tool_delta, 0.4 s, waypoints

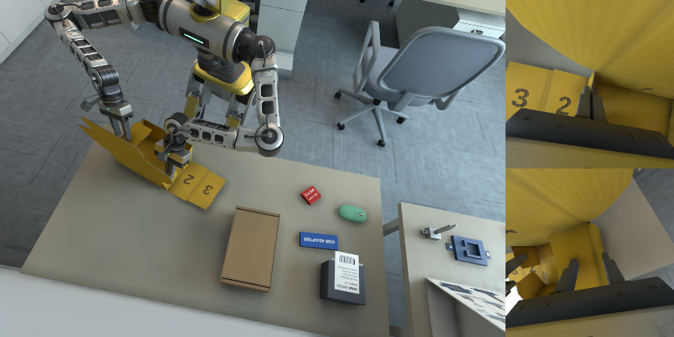R -398 813 553, 3 91 -41, -86 24 46, 44. L -220 851 414, -22 88 -42, -88 0 47, 2. Base. Camera 916, 8 88 47, 100 -9 0

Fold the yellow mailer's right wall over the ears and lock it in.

R498500504500499500501 L500503500499500501534 B500500500
